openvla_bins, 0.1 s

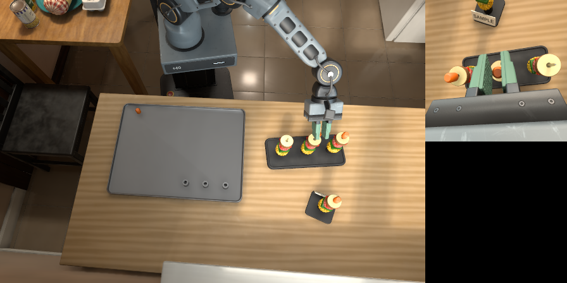R 328 -25 885, 6 91 41, -100 6 2, 16. Camera 1865, -4 -35 -94

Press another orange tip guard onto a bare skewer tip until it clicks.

128 129 130 128 128 128 0
